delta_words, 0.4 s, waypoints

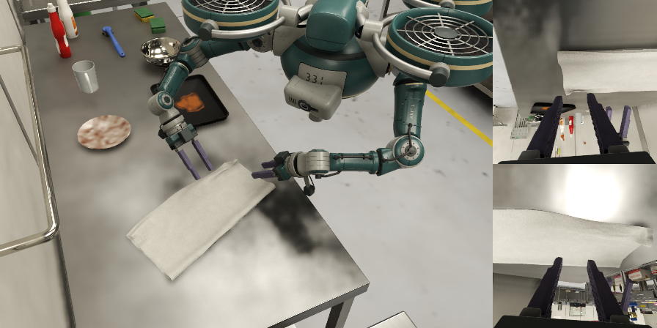R -117 906 892, 51 72 -46, 69 -3 72, 40. L 54 908 900, -60 63 49, -61 4 -79, 40. Camera 977, 1 70 71, 100 -1 0

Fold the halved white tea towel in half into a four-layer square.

R right 84 down 21 away 107 tipnear 5 ccw 18 tipright 4 L right 56 down 21 near 24 tipnear 2 cw 5 tipleft 1
